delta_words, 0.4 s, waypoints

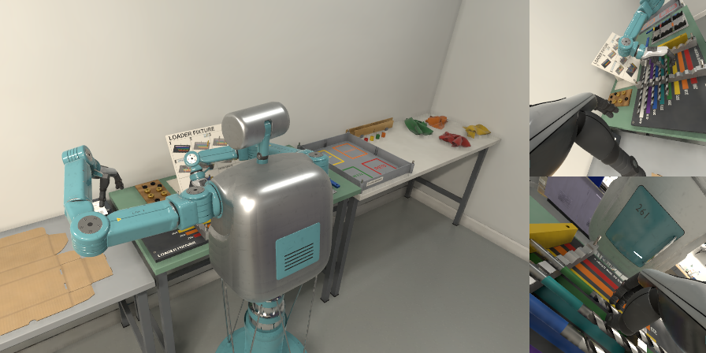R -188 925 1291, 4 100 -5, 55 -7 -83, 16, tips 15 33 123, 24 63 125, 7 64 126. L -505 742 1103, 0 100 0, -18 0 -98, 96, tips 15 12 123, 24 -105 124, 6 -106 125. Base. Camera 970, 3 50 86, 100 -5 0

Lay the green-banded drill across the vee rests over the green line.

R right 15 up 39 away 15 cw 6 open 9t500493501i500500500m500500500 L left 1 away 1i499500500m500500500 B500500500
